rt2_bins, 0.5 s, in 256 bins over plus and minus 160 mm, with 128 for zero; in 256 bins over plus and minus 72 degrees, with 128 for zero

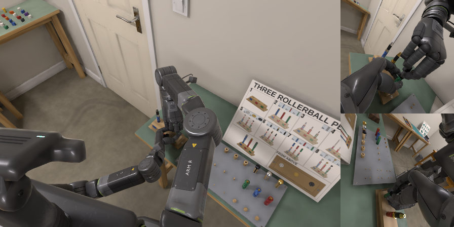R 512 -102 102, -1 0 -100, -88 -47 1, 7, tips 15 35 125, 24 58 126, 6 56 126, -10 40 66, -22 39 60. L 511 -101 60, 73 -61 -31, -64 -76 0, 10, tips 15 -33 124, 24 -57 125, 6 -58 126, -10 -43 56, -22 -42 51. Base. Camera 17 -259 868, 57 21 -79, 29 -96 -5

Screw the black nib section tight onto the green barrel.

0 128 128 128 128 128 39 255 129 135 126 127 127 128 128 125 126 128 128 126 129 128 126 128 128 128 128 128 128 255 128 128 128 128 128 128 128 128 128 128 128 128 128 128 128 128 128 128
